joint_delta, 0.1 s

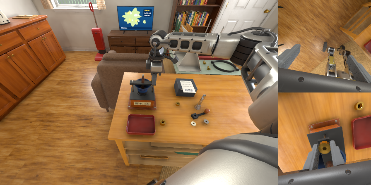R joints 87 56 -93 91 -92 85 155, 480 -308 183, 0 -1 -100, -87 49 -1, 26. L joints -26 136 38 95 131 -90 30, 417 288 426, 0 0 -100, 0 -100 0, 110. Torso joints 455. Base. Head -27 46. Camera 113 -36 550, 62 -31 -72, -45 -89 0

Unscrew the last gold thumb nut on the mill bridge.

R499501503501499501375488 L501500500501500500500500 B500500500
